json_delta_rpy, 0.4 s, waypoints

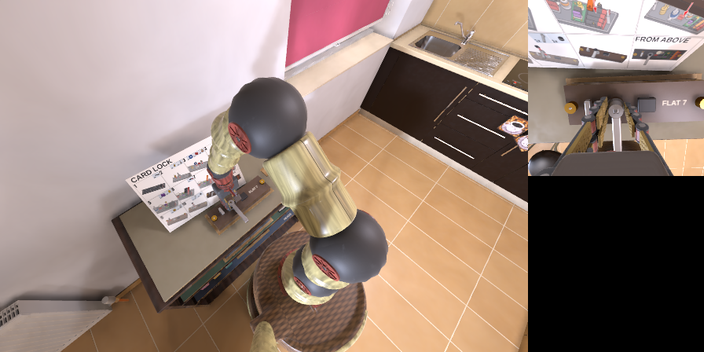R 441 101 86, -1 0 -100, 23 -97 0, 33. Base. Camera 37 159 905, 47 -26 -84, -49 -87 0

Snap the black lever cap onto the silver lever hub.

{"arm": {"position": {"x": 15.0, "y": 3.0, "z": 160.3}, "rotation": {"roll": 1.1, "pitch": -1.8, "yaw": -26.1}}}
